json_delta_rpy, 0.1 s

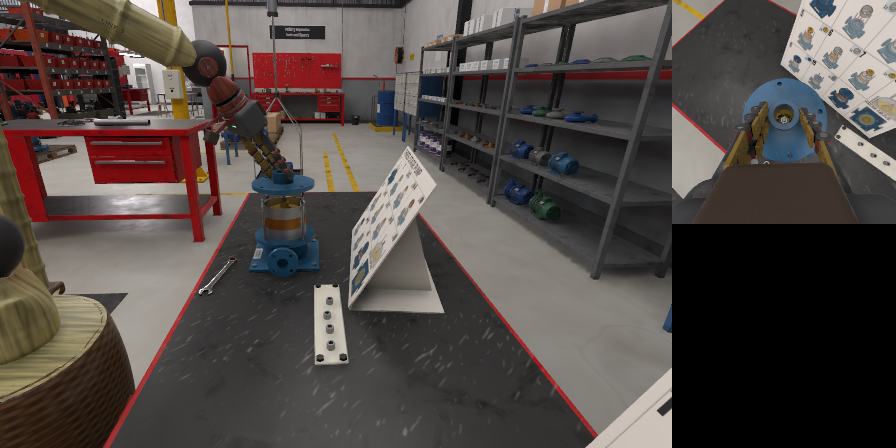R 524 270 236, 47 34 -82, 58 -81 0, 49. Camera 552 -614 435, 11 93 -36, 99 -12 1

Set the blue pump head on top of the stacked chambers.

{"arm": {"position": {"x": -0.2, "y": 0.0, "z": -2.6}, "grip": 0.30}}
